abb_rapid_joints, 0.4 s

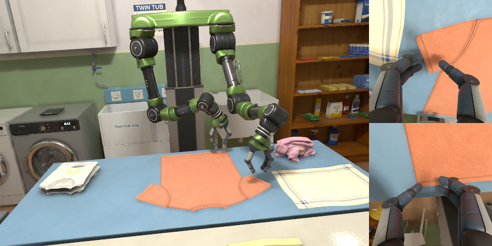R joints -50 3 109 24 -81 142, 339 148 921, 2 -1 -100, 0 -100 1, 32, tips 0 -25 146, 12 24 147, -12 24 147. L joints 10 30 71 41 -97 98, 655 248 921, 1 0 -100, 19 -98 0, 32, tips 0 25 146, 12 -24 146, -12 -24 146. Torso joints 678. Base. Camera 1620 -101 1458, -95 5 -31, 7 100 -6
T_ROB_R: MoveAbsJ [-49.9,3.4,109.5,23.9,-80.7,142.3], vmax, fine, tool0;
T_ROB_R: g_MoveTo 31.8;
T_ROB_R: Set_thumb [0.0,-25.0,145.7];
T_ROB_R: Set_index [11.5,23.9,146.9];
T_ROB_R: Set_middle [-11.5,23.9,146.9];
T_ROB_L: MoveAbsJ [9.8,30.1,71.4,40.6,-97.2,98.1], vmax, fine, tool0;
T_ROB_L: g_MoveTo 32.0;
T_ROB_L: Set_thumb [0.0,25.2,145.6];
T_ROB_L: Set_index [11.5,-23.9,146.4];
T_ROB_L: Set_middle [-11.5,-23.9,146.4];
Set_torso [677.5];
Set_base [0.0,0.0,0.0];

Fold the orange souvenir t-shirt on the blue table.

T_ROB_R: MoveAbsJ [-51.5,4.9,105.7,24.1,-78.1,143.2], vmax, fine, tool0;
T_ROB_R: g_MoveTo 31.7;
T_ROB_R: Set_thumb [0.0,-25.2,145.7];
T_ROB_R: Set_index [11.5,23.8,146.9];
T_ROB_R: Set_middle [-11.5,23.8,146.9];
T_ROB_L: MoveAbsJ [9.7,31.2,67.9,40.3,-95.4,97.3], vmax, fine, tool0;
T_ROB_L: Set_thumb [0.0,25.2,145.9];
T_ROB_L: Set_index [11.5,-24.3,146.5];
T_ROB_L: Set_middle [-11.5,-24.3,146.5];
Set_base [0.1,0.1,0.0];
